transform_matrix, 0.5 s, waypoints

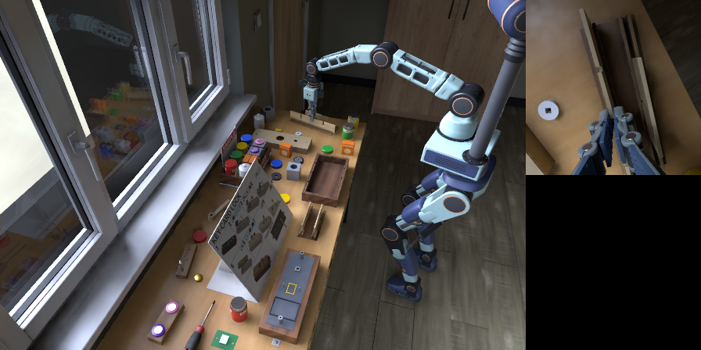R 700 0 62, -1 -1 -100, 3 -100 1, 4. Base. Camera -166 1540 1214, 46 -59 -66, -80 -59 -3
matrix: 0.999 0.032 -0.007 0.700 0.032 -0.999 -0.009 0.000 -0.007 0.009 -1.000 0.062; gripper: 0.004
base: 0.000 0.000 0.000

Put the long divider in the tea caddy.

matrix: 1.000 -0.002 -0.007 0.696 -0.002 -1.000 -0.009 0.006 -0.007 0.009 -1.000 0.091; gripper: 0.000
